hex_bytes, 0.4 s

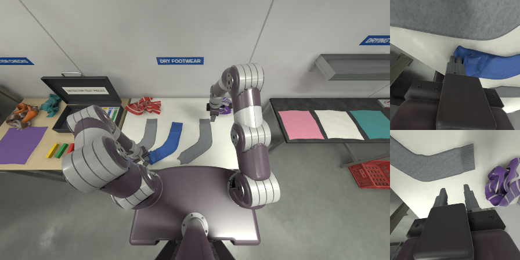R 114 690 495, 0 100 0, 4 0 100, 42. L -310 813 254, 8 100 5, 80 -9 59, 4. Base. Head 0 60. Camera 1690, 0 87 50, 100 0 0

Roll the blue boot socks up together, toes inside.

8008008008008008008DE80984C76BA628047FDF85800800800800800
